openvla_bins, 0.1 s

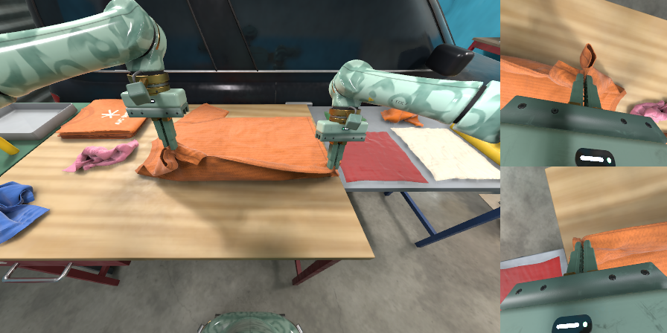R 237 -6 476, 1 91 41, -100 0 1, 3. L -194 -54 405, 0 81 58, -100 0 0, 4. Base. Head 0 49. Camera 1251, 0 -66 -75

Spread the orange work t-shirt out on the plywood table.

128 132 125 128 128 128 0 128 136 124 124 128 128 14 128 128 128 128 128
